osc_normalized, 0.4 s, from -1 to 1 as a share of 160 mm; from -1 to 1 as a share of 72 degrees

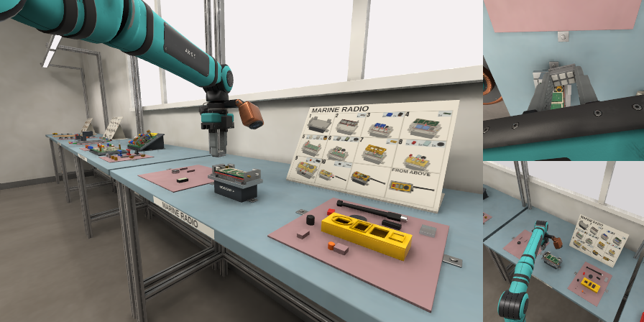R 689 341 115, 0 0 -100, 96 27 0, 33. Camera 277 -254 216, 64 75 -18, 76 -65 -1

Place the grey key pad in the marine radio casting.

[-0.073, -0.268, -0.054, 0.007, -0.002, -0.081, 0.62]
